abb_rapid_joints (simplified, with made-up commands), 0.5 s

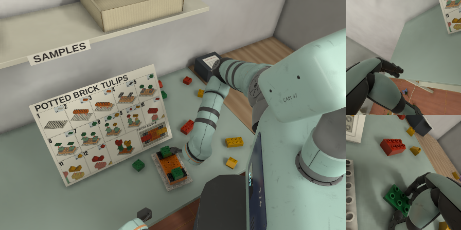R joints 25 62 -78 128 89 -138 -120, 182 -325 757, 0 0 -100, -29 -96 0, 20, tips 13 17 90, 14 63 90, 5 37 63. L joints 63 54 -62 139 82 -121 132, 385 123 986, 0 0 -100, -100 0 0, 81, tips 13 10 103, 18 -89 104, 3 -90 105. Torso joints 283. Base. Camera 226 253 1630, 7 -66 -75, -99 -16 4
T_ROB_R: MoveAbsJ [25.3,61.9,-78.1,128.4,88.6,-138.0,-120.2], v10, fine, tool0;
T_ROB_R: g_MoveTo 20.0;
T_ROB_R: Set_thumb [13.1,17.0,90.0];
T_ROB_R: Set_index [13.7,62.6,90.4];
T_ROB_R: Set_middle [5.0,36.6,62.7];
T_ROB_L: MoveAbsJ [63.2,54.3,-61.8,139.3,81.8,-121.2,131.5], v10, fine, tool0;
T_ROB_L: g_MoveTo 80.6;
T_ROB_L: Set_thumb [12.8,10.3,103.3];
T_ROB_L: Set_index [17.8,-89.0,104.3];
T_ROB_L: Set_middle [3.4,-89.5,105.2];
Set_torso [282.6];
Set_base [0.0,0.0,0.0];

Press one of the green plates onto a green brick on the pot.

T_ROB_R: MoveAbsJ [25.2,61.6,-78.1,128.1,88.4,-137.8,-120.4], v10, fine, tool0;
T_ROB_R: g_MoveTo 21.8;
T_ROB_R: Set_thumb [13.1,13.0,90.0];
T_ROB_R: Set_index [14.0,56.0,91.5];
T_ROB_R: Set_middle [5.8,36.6,62.8];
